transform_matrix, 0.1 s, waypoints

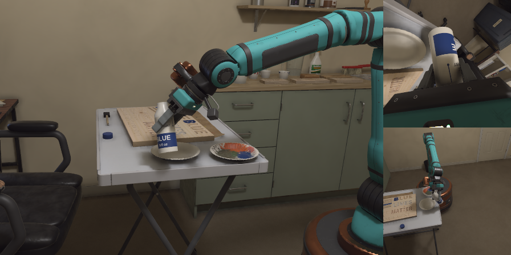R 861 -6 120, 64 -16 -75, 55 78 30, 52. Camera 1026 919 413, -25 -92 -30, -97 25 3
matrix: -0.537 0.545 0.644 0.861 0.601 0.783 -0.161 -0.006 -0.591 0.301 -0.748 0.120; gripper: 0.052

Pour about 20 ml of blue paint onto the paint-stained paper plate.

matrix: -0.397 0.702 0.591 0.802 0.777 0.600 -0.191 -0.005 -0.489 0.383 -0.784 0.120; gripper: 0.045
